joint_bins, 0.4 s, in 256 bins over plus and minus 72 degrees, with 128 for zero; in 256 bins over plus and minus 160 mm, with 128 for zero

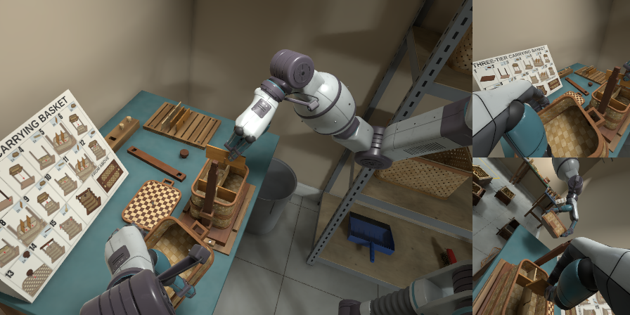R joints 30 28 -9 123 62 -86 -45, 582 -149 221, 32 7 -95, 22 96 15, 0, tips 21 48 153, 25 67 155, 9 55 79. L joints 88 65 -90 109 94 -36 21, 631 184 213, -21 -42 -88, -90 44 1, 119, tips 23 25 147, 30 -116 154, 5 -115 154. Torso joints 541. Base. Camera 487 456 795, 10 -71 -69, -95 -28 15

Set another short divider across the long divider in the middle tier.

124 129 128 126 129 131 123 0 128 128 128 128 128 128 128 128 128 128 128 128 128 128 128 128 224 128 128 128 128 128 128 128 128 128 128 128 128 128
